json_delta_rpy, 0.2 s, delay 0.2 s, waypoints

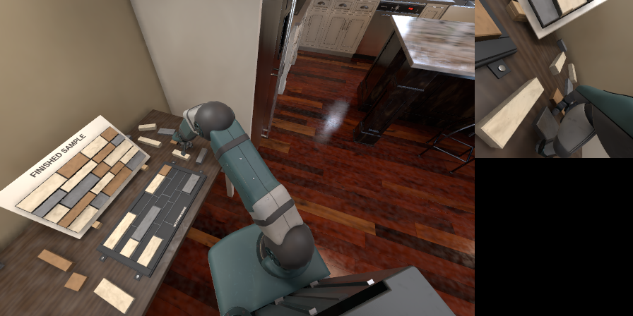R 719 201 837, 26 -26 -93, 73 69 0, 35, tips 15 12 124, 15 81 125, 6 43 74. Base. Camera 11 149 1573, 57 -20 -80, -33 -94 0

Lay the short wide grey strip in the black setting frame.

{"arm": {"position": {"x": -0.5, "y": 0.4, "z": 0.3}, "rotation": {"roll": 0.1, "pitch": 0.0, "yaw": 0.0}, "grip": 0.28, "thumb": {"thumb_x": 0.0, "thumb_y": 5.0, "thumb_z": 0.0}, "index": {"index_x": 0.0, "index_y": -5.0, "index_z": 0.0}, "middle": {"middle_x": 0.0, "middle_y": 0.0, "middle_z": -0.7}}, "base": {"forward": 0.7, "left": 0.0, "turn_left": 0.0}}
